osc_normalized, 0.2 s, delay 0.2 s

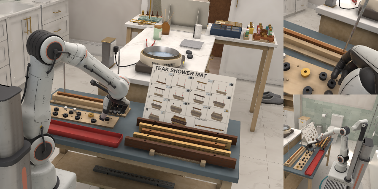R 555 -78 39, 0 34 -94, 100 1 0, 17, tips 24 40 155, 24 94 156, 9 61 106, -14 57 94, -30 56 85. Base. Camera -881 -625 856, 88 23 -41, 28 -96 7

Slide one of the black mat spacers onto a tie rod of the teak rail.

[0.053, -0.005, -0.074, 0.000, 0.000, 0.000, 0.75, 0.000, 0.000, 0.000, 0.000, 0.000, 0.000, 0.000, 0.000, 0.000, 0.000, 0.000, 0.000, 0.000, 0.000, 0.000, 0.000, 0.000, 0.000]
